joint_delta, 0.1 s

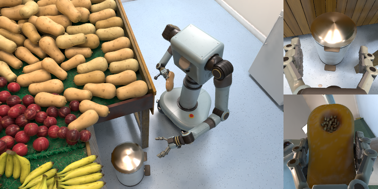R joints -39 21 104 130 -77 155, 139 -132 544, 33 93 16, -29 26 -92, 88. L joints 14 21 97 59 -43 -45, 600 255 514, 75 -46 -48, -52 -85 -1, 104. Torso joints 151. Camera 1024 681 1864, -36 -50 -79, -80 60 -1

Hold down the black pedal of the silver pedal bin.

R504503507504500492483 L504507519498502512500 T477
